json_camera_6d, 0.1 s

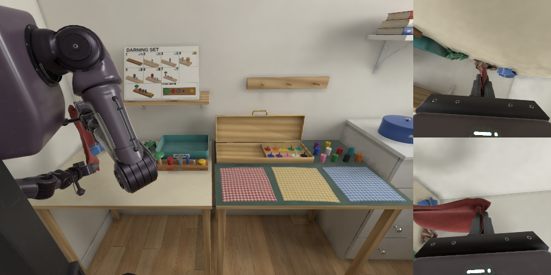R -574 -129 854, -70 -33 64, -2 -88 -48, 5. L -582 150 986, 8 -11 99, -96 25 10, 4. Base. Camera 1482, -2 -88 -48
{"right": {"position": [-0.574, -0.129, 0.854], "rotation": [-0.716, 0.349, -0.604, -0.022, -0.877, -0.480], "gripper": 0.005}, "left": {"position": [-0.582, 0.150, 0.986], "rotation": [0.258, 0.962, 0.086, -0.963, 0.249, 0.105], "gripper": 0.004}, "base": [0.000, 0.000, 0.000]}

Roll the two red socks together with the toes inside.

{"right": {"position": [-0.559, -0.128, 0.844], "rotation": [-0.705, 0.353, -0.616, -0.022, -0.878, -0.478], "gripper": 0.000}, "left": {"position": [-0.584, 0.141, 0.982], "rotation": [0.391, 0.917, 0.081, -0.915, 0.378, 0.141], "gripper": 0.000}, "base": [0.000, 0.000, 0.000]}
